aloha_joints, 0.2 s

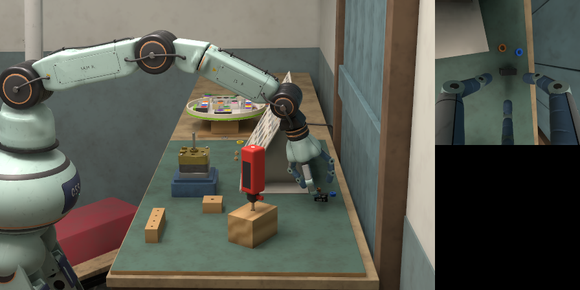R joints 6 65 46 13 46 24, 752 -47 66, 32 12 -94, 76 -63 17, 61, tips 0 -39 146, 33 19 146, -33 19 146. Torso joints 306. Base. Camera 614 -1718 693, -7 95 -29, 100 6 -2
[0.113, 1.136, 0.804, 0.234, 0.811, 0.415, 0.43, 0.000, -0.039, 0.146, 0.033, 0.019, 0.146, -0.033, 0.019, 0.146, 0.306, 0.000, 0.000, 0.000]

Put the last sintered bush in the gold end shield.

[0.108, 1.186, 0.742, 0.227, 0.818, 0.462, 0.23, 0.000, -0.034, 0.146, 0.026, 0.015, 0.145, -0.027, 0.015, 0.145, 0.306, 0.000, 0.000, 0.000]
